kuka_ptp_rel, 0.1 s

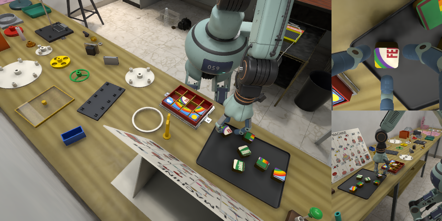R joints -1 28 111 0 30 0, 434 6 44, 0 0 -100, 100 1 0, 45, tips 0 -30 146, 27 15 146, -26 16 146. Torso joints 222. Base. Camera 850 -203 609, -63 -3 -78, -10 99 4

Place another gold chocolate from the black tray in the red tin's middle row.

PTP_REL {A1 0.00, A2 0.71, A3 -0.05, A4 0.00, A5 -0.66, A6 0.00}
GRIP(45.4)
